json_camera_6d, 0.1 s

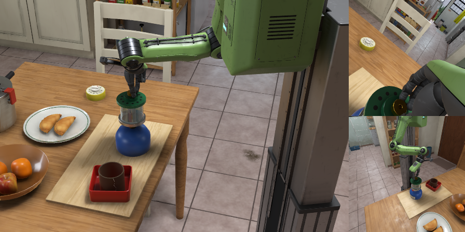R -136 -84 1612, -2 83 56, 13 -55 83, 14, tips 11 29 124, 24 63 125, 6 55 122, -10 43 56. Base. Camera 1086, 1 -83 -56
{"arm": {"position": [-0.136, -0.084, 1.612], "rotation": [-0.992, -0.085, 0.094, 0.126, -0.550, 0.826], "gripper": 0.014, "thumb": [0.011, 0.029, 0.124], "index": [0.024, 0.063, 0.125], "middle": [0.006, 0.055, 0.122], "ring": [-0.010, 0.043, 0.056]}, "base": [0.000, 0.000, 0.000]}

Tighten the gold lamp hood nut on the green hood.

{"arm": {"position": [-0.137, -0.095, 1.605], "rotation": [-0.995, -0.074, 0.071, 0.100, -0.558, 0.823], "gripper": 0.013, "thumb": [0.012, 0.030, 0.123], "index": [0.024, 0.064, 0.125], "middle": [0.006, 0.056, 0.122], "ring": [-0.010, 0.042, 0.057]}, "base": [0.000, 0.000, 0.000]}
